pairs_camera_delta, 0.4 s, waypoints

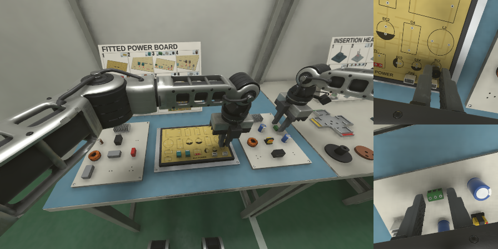R 373 3 545, 0 70 71, 10 71 -70, 33. L 129 63 464, 0 70 71, 100 -7 7, 12. Base. Head -2 46. Camera 428, 0 -70 -72

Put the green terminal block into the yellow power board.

R: position x=+0 y=+7 z=+7 rotation rx=+0.0 ry=-0.7 rz=-0.5 grip=-33 | L: position x=+0 y=+9 z=+10 rotation rx=+0.1 ry=-0.2 rz=-0.4 grip=-12 | base forward=-1 left=+0 turn_left=+0.0
